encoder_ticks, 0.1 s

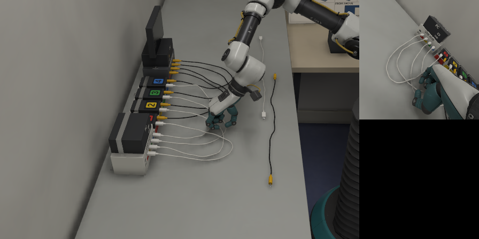R joints -8 121 103 -104 46 -106, 493 -453 869, 0 2 -100, 78 -62 -1, 8, tips 18 31 106, 18 63 108, 7 44 74, -10 40 66, -21 39 60. Torso joints 193. Base. Camera 1408 243 1815, -57 -55 -62, -65 76 -8
1956,3422,3218,868,2575,845,8,18,31,106,18,63,108,7,44,74,-10,40,66,-21,39,60,193,0,0,2048

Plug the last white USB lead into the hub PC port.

1955,3424,3219,868,2574,847,8,18,30,106,18,63,108,6,44,73,-10,40,66,-21,39,59,193,-8,41,2002
